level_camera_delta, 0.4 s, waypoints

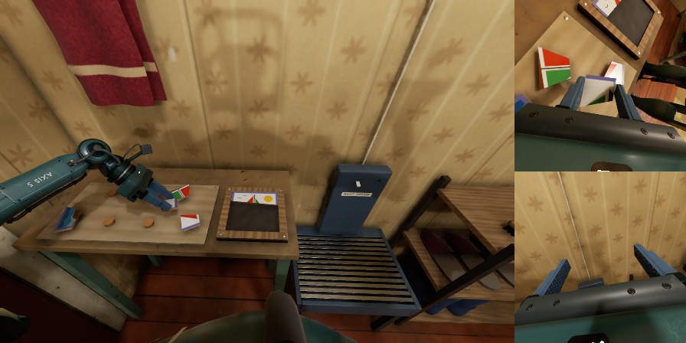R 458 25 201, 22 7 97, 97 -9 -22, 110. L -261 435 387, 64 77 -1, 28 -25 -93, 52. Base. Head 6 40. Camera 1290, 0 64 77, 100 0 0

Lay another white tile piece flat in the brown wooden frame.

L666501504515526502494 B500500500 E499500
